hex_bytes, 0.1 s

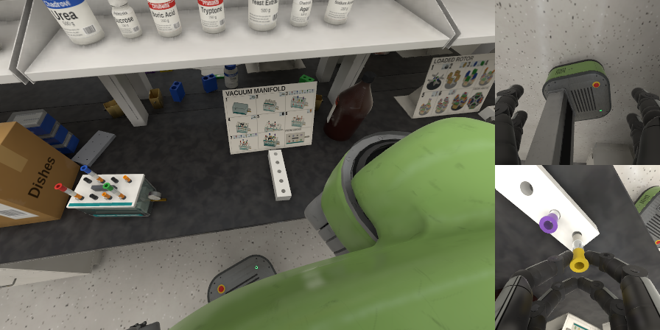R 587 670 401, -22 97 14, -52 0 -85, 10, tips 19 -11 146, 18 15 146, -18 5 146, -18 -6 146. L -417 983 -214, 28 96 7, -22 0 97, 126, tips 18 74 147, 18 -74 147, -18 -74 147, -18 74 147. Base. Head -28 58. Camera 1678, 0 85 53, 100 0 0

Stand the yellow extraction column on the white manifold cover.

7F97FD7E680A804801FFF800800800800800800800800800800800800800800800800800800000800800800800800800800800800800800800800800800800800
